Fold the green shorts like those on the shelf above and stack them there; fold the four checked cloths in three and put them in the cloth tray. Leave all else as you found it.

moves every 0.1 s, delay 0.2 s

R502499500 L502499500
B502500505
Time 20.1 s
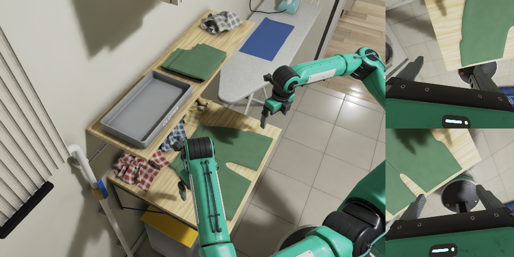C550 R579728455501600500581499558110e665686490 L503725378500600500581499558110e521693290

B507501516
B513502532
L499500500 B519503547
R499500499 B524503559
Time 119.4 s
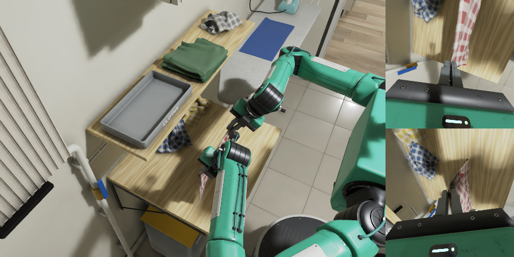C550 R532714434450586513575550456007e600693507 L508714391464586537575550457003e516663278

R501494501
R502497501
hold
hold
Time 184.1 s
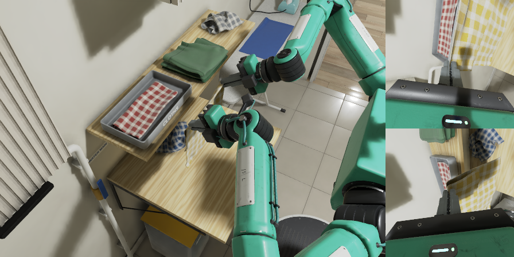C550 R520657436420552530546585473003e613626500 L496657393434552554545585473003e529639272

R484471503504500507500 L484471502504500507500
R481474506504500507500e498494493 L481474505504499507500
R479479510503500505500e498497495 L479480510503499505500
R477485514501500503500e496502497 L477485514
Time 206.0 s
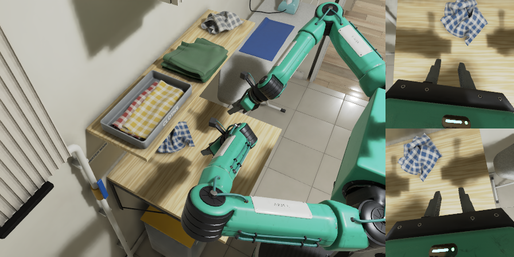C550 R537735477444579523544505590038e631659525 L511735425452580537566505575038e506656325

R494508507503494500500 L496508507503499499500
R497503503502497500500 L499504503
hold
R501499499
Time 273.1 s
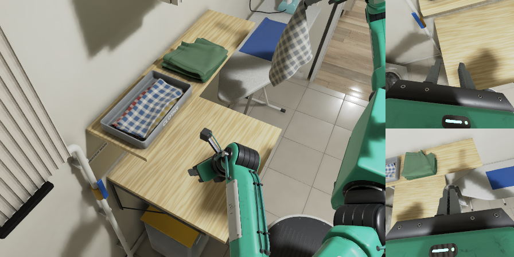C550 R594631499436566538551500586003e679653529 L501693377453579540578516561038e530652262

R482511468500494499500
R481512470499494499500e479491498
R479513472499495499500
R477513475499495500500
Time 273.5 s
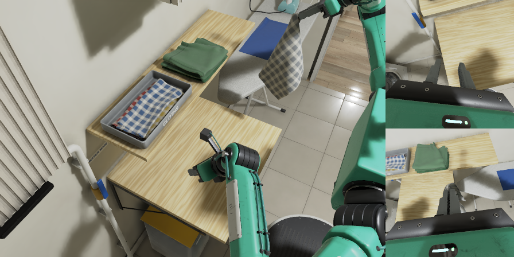C550 R586636486434568533544500590003e670649529 L501693377453579540578516561038e530652262

R475514477499495500500
R473515480500495500500
R473515482500495499500
R472516483500496499500
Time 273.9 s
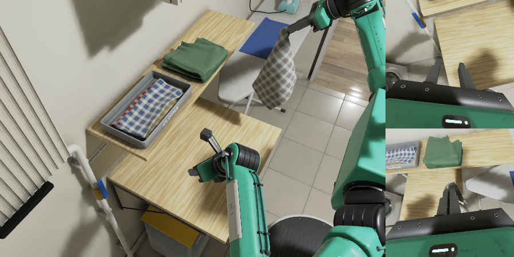C550 R576642475433569527538501593003e659647528 L501693377453579540578516561038e530652262

R472516484499496500500
R473516484499495500500
R473517484500495500500
R473518484500496500500e476503495
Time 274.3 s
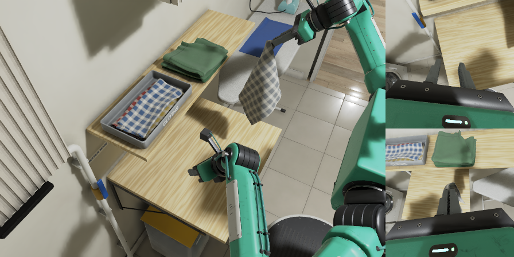C550 R563649469432570523532501595003e647648527 L501693377453579540578516561038e530652262

R475518484500496499500
R478516485500496499500
R481515487500496500500
R484514490499497500500
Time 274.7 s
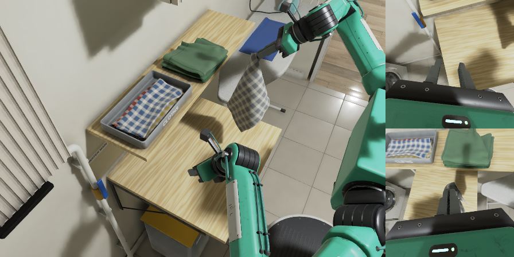C550 R551657462432571518526500597003e637649524 L501693377453579540578516561038e530652262

R488511493499497500500
R491508495
R495505497500499500500
R498502498
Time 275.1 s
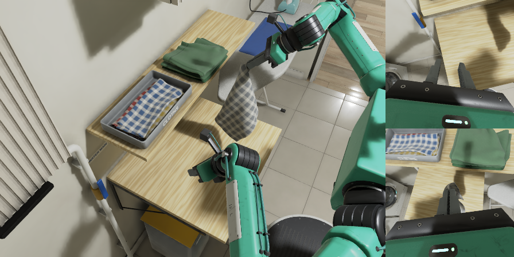C550 R544663458431571515522501598003e632652523 L501693377453579540578516561038e530652262

hold
hold
hold
hold
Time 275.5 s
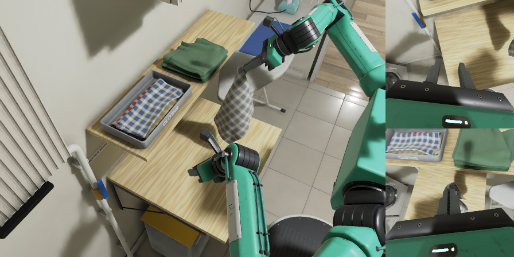C550 R543664457432571515522501598003e631652523 L501693377453579540578516561038e530652262

hold
R502500501
hold
hold
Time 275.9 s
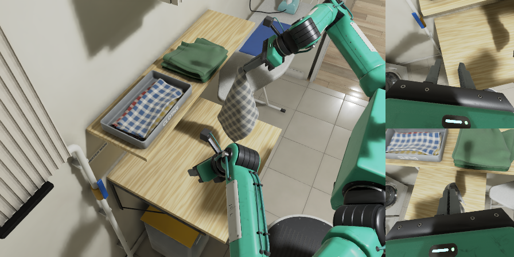C550 R543664457432571515522501598003e631652523 L501693377453579540578515561038e530652262

hold
hold
hold
R502499500
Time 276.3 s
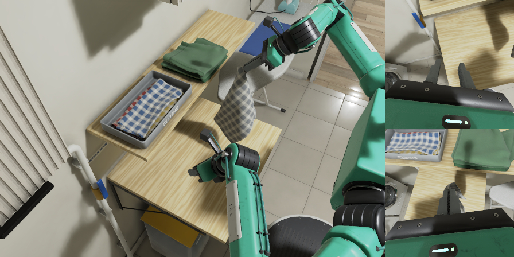C550 R543664458432571515522501598003e631652523 L501693377453579540578515561038e530652262

hold
hold
hold
hold
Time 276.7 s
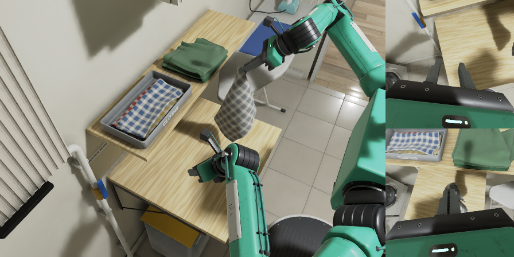C550 R543664458432571515522501598003e631652523 L501693377453579540578516561038e530652262

hold
hold
hold
hold
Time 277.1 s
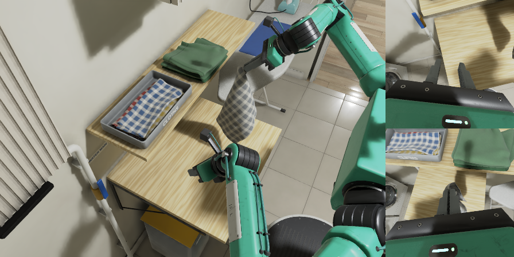C550 R543664458432571515522501598003e631652523 L501693377453579540578516561038e530652262

hold
hold
hold
hold
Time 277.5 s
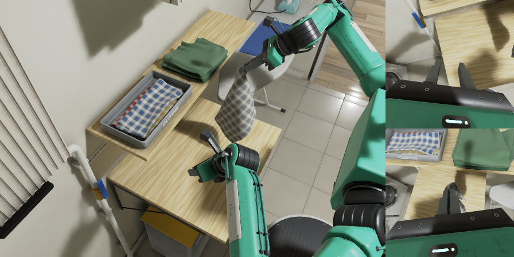C550 R543664458432571515522501598003e631652523 L501693377453579540578516561038e530652262

hold
hold
hold
hold
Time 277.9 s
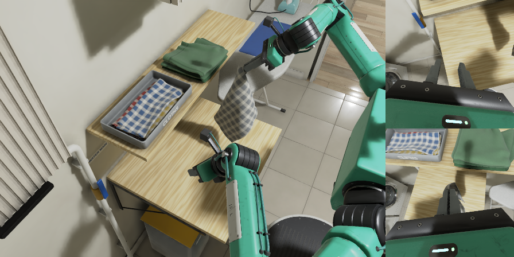C550 R543664458432571515522501598003e631652523 L501693377453579540578516561038e530652262

hold
hold
hold
hold
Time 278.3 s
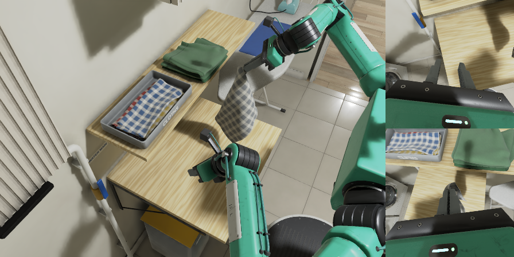C550 R543664458432571515522501598003e631652523 L501693377453579540578516561038e530652262

hold
hold
hold
hold
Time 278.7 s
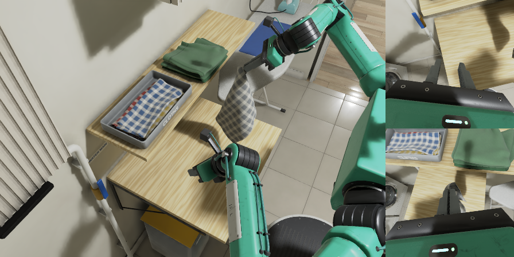C550 R543664458432571515522501598003e631652523 L501693377453579540578516561038e530652262

hold
hold
hold
hold
